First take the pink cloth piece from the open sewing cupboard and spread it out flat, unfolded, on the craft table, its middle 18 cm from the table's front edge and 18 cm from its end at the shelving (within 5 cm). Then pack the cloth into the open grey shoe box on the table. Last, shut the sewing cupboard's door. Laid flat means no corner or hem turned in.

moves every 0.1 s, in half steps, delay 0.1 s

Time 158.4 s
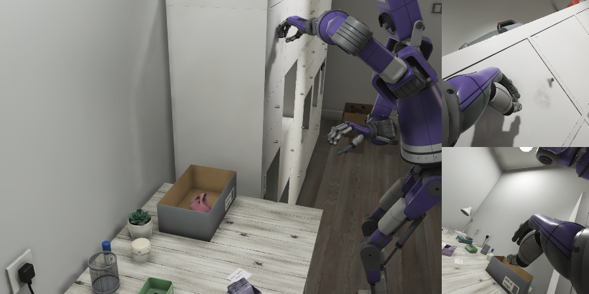C525 R600667603426556463446417485032t515523624i521570625m504570625r487571621e665687695 L566593708456574551549567444010t515466624i521441625m504441625r488442621e598570594

L487502504r499495502
L497502500
L499504499r499491503
Lr499491502
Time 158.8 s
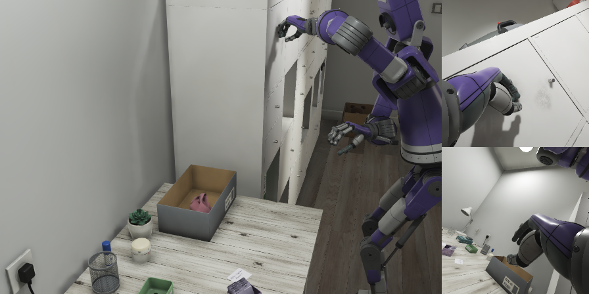C525 R600667603426556463446417485032t515523624i521570625m504570625r487571621e665687695 L566593708456574551548567444010t515466624i521441625m504441625r488445620e598570594

Lr499492502
Lr499492502
hold
L496502499t500504500i500497500m500496500r499488502
L503502489t500509500i500491500m500491500r499481502
L514500471t500514500i500486500m500486500r499474500
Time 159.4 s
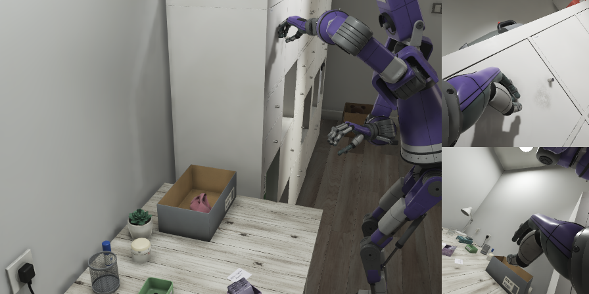C525 R600667603426556463446417485032t515523624i521570625m504570625r487571621e665687695 L566593708456574551549567444011t515466624i521440625m504440625r488441621e598570594

L530498446r499476499
L545500424r499485498
L556500415r500503500
L556500418r501510501
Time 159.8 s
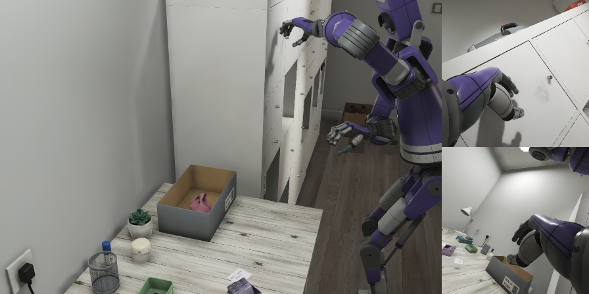C525 R600667603426556463446417485032t515523624i521570625m504570625r487571621e665687695 L572593698456574551549567444038t515479624i521427625m504426625r487414621e603571584

L541500440r501510501
L525502463
L511502483r500502500
hold
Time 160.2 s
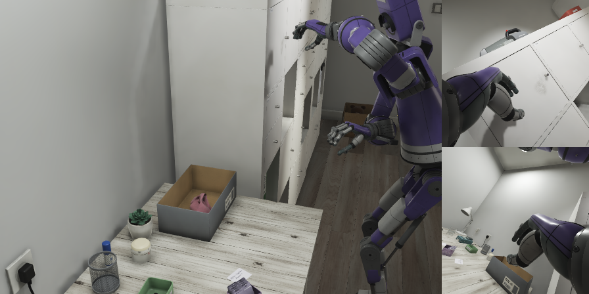C525 R600667603426556463446417485032t515523624i521570625m504570625r487571621e665687695 L580593685456574551549567444039t515480624i521426625m504426625r488424622e610575571

hold
L500500500
hold
hold
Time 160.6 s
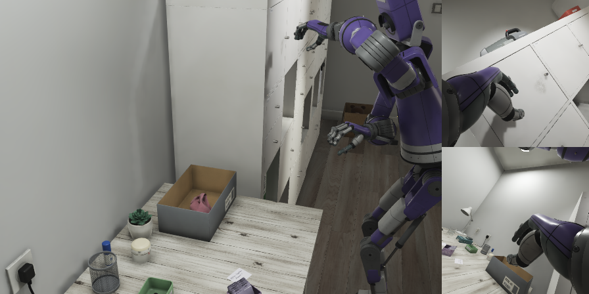C525 R600667603426556463446417485032t515523624i521570625m504570625r487571621e665687695 L581593684456574551549567444039t515480624i521426625m504426625r488425622e611576570

hold
hold
hold
hold
